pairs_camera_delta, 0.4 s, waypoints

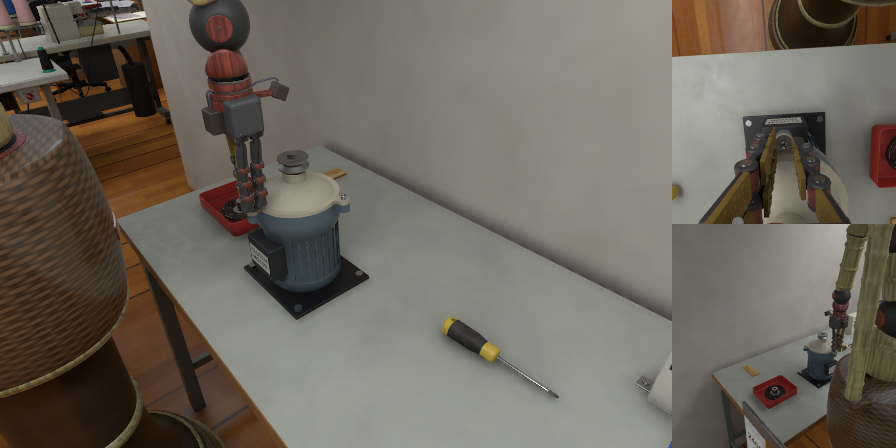R -149 -48 806, 4 83 55, -60 -42 68, 18. Base. Camera 623, -5 -83 -55

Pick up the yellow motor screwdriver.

position x=+0 y=-6 z=-2 rotation rx=+0.0 ry=-0.2 rz=-0.3 grip=+1 | base forward=+0 left=+0 turn_left=+0.0
